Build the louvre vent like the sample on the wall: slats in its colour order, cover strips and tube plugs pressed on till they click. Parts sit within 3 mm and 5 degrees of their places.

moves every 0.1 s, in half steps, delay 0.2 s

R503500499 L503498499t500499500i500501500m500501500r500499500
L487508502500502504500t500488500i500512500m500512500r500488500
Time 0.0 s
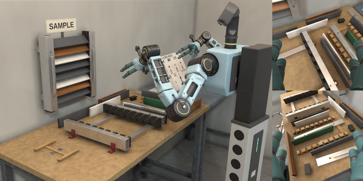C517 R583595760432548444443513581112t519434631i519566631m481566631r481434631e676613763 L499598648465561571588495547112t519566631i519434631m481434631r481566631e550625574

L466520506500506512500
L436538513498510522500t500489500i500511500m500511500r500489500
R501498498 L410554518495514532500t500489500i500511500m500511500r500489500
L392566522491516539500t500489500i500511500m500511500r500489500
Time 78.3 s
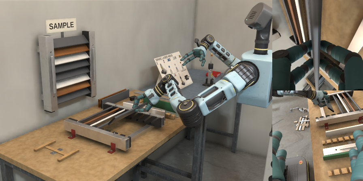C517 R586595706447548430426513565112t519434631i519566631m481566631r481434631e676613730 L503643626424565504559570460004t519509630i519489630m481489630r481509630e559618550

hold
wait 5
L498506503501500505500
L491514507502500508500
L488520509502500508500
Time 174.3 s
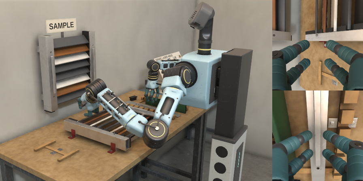C517 R527661711499600501443500418017t519484631i519516631m481516631r481484631e602602727 L444628587469565569560570461026t519521631i519479631m481479631r481521631e520626515

R503530499
hold
hold
Rt500505500i500495500m500495500r500505500
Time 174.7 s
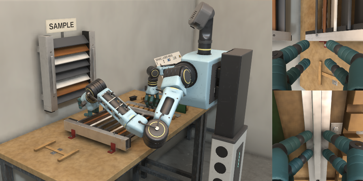C517 R526669711499600501444500417017t519484631i519516631m481516631r481484631e602604726 L444628587469565569560570461026t519521631i519479631m481479631r481521631e520626515

hold
Rt500505500i500495500
Rt500499500i500499500m500499500r500506500
Rt500510496i500485494m500485494r500514494
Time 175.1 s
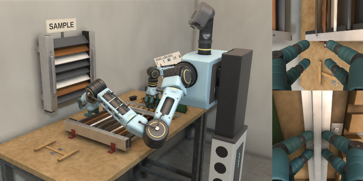C517 R526669711498600502444500417012t519486632i519514631m481514631r481486631e602604726 L444628586469565569560570461026t519521631i519479631m481479631r481521631e520626515

Rt500519490i500472484m500472484r500527484
Rt500526485i500462474m500462474r500536475
Ri500464475m500464475
hold
Rt500524487
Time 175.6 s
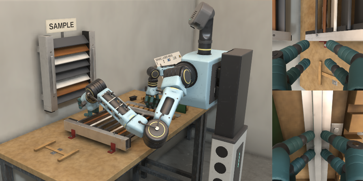C517 R526669711498600501444500417007t519489630i519512631m481512631r481489631e602605726 L444628587469565569560570461026t519521631i519479631m481479631r481521631e520626515

Ri500465476
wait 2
R503476499
R503448499
R502410501e501464510
R503384499
R508368495
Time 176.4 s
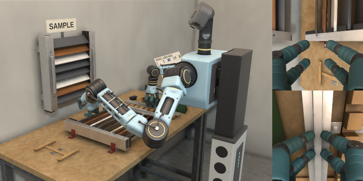C517 R527663711498600501443500418007t519489630i519512631m481512631r481489631e602602727 L443628587469565569560570461026t519521631i519479631m481479631r481521631e520626515

R515364490
R534370478
R553378466500500500500
R568388457
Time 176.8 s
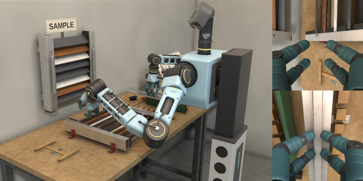C517 R528643709498600501443500418007t519489630i519512631m481512631r481489631e603595728 L444628587469565569560570461026t519521631i519479631m481479631r481521631e521626515

R575394452
R571410456
R559428463
R538454476
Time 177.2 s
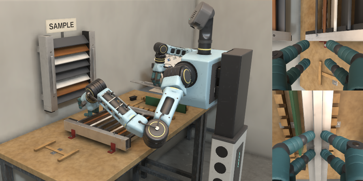C517 R539626702497600502443500418007t519489630i519512631m481512631r481489631e609590729 L444628587469565569560570461026t519521631i519479631m481479631r481521631e521626515

R522476487
hold
hold
hold
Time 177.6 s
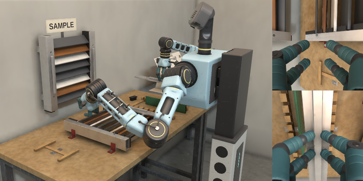C517 R543621700498600502443500418007t519489630i519512631m481512631r481489631e611588730 L444628587469565569560570461026t519521631i519479631m481479631r481521631e520626515

B500501501
B503506509
B509516523
B515528540
B520539554
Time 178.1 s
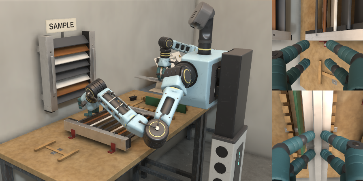C517 R541621698498600501445500417007t519489630i519512631m481512631r481489631e604588728 L443628584468565569560570462026t519521631i519479631m481479631r481521631e520626511

B524547564
B525551569
B525551570
B523548567
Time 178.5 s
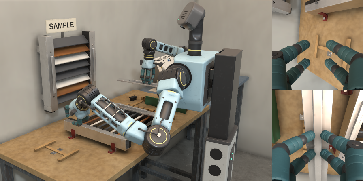C517 R508621678498600501459500409007t519489630i519512631m481512631r481489631e563588718 L430628549457565562566570472026t519521631i519479631m481479631r481521631e520626489

B521542559
B517533547
B512522532
B506510516
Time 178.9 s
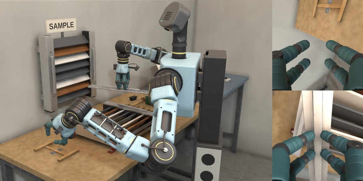C517 R477621649498600501477500403007t519489630i519512631m481512631r481489631e526588701 L425629508446565554570570485026t519521631i519479631m481479631r481521631e524626468

hold
hold
hold
hold
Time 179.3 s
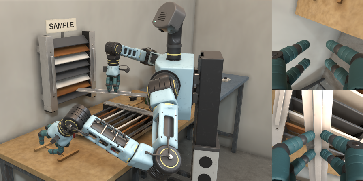C517 R471621643498600501481500402007t519489630i519512631m481512631r481489631e521588698 L425628500444565551570570488026t519521631i519479631m481479631r481521631e525626464

hold
hold
hold
hold
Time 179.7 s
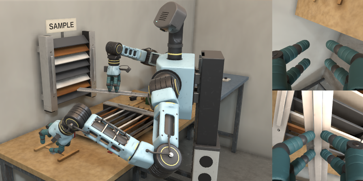C517 R471621643498600501481500402007t519489630i519512631m481512631r481489631e521588697 L425628499444565551571570488026t519521631i519479631m481479631r481521631e524626464

hold
hold
hold
R490508473500506500500
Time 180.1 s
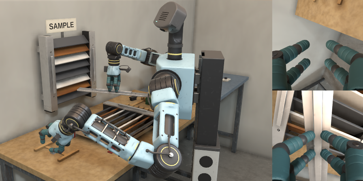C517 R471621643498600500481500402007t519489630i519512631m481512631r481489631e521588697 L425628500444565551571570488026t519521631i519479631m481479631r481521631e524626464

R480520444500514500500
R465532410498522499500t500523487i500464475e416504450
R455540387498528499500e403504435
R449546374498532499500e397506420
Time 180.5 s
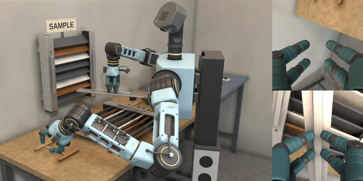C517 R469623638498600501477500403007t519489630i519512631m481512631r481489631e514589694 L425628500444565551570570488026t519521631i519479631m481479631r481521631e524626464

R448548369500534500500e398512409
R449550367500534500500
R449550367498534499500
R453552376497532501500
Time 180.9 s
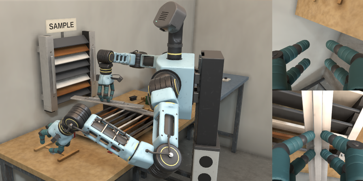C517 R461630619500600501461501408007t519489630i519512631m481512631r481489631e498591681 L425628500444565551571570488026t519521631i519479631m481479631r481521631e524626464

R459558389497528501500
R472562423499520502500
R486562457
R496546484
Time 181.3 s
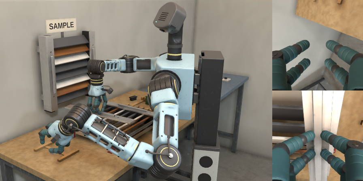C517 R453639600501600501446501416007t519489630i519512631m481512631r481489631e488595665 L425628499444565551571570488026t519521631i519479631m481479631r481521631e524626464

hold
hold
hold
hold
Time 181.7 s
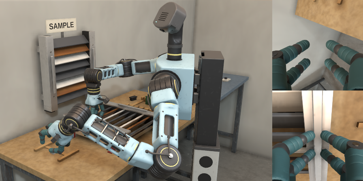C517 R451646596500600501444501417007t519489630i519512631m481512631r481489631e487597663 L425628500444565551571570488026t519521631i519479631m481479631r481521631e524626464

hold
R503508502
R502518504
R502524504
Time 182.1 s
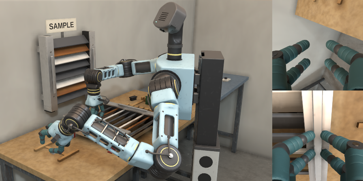C517 R451646596500600501444500417007t519489630i519512631m481512631r481489631e488598663 L425628499444565551571570488026t519521631i519479631m481479631r481521631e524626464

R502522504498500499500
R503518502
R503514502
R502510501500500500500
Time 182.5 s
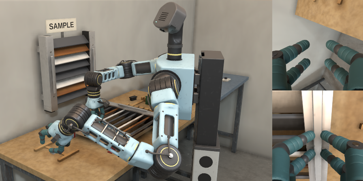C517 R451650596500600500444500417007t519489630i519512631m481512631r481489631e488599664 L425628499444565551571570488026t519521631i519479631m481479631r481521631e524626464

R502504501
hold
hold
R502508501
R502514501
